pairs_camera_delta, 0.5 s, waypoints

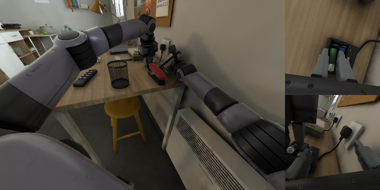R 128 -216 553, -25 -60 76, 77 -60 -22, 93. L 37 -196 580, 9 45 89, 85 -50 17, 20. Camera 977, 0 -80 -60

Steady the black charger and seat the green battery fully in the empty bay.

R: position x=+0 y=+6 z=+5 rotation rx=-0.8 ry=+0.4 rz=-0.5 grip=+1 | L: position x=-2 y=-9 z=-11 rotation rx=+0.0 ry=+0.1 rz=-0.1 grip=-1
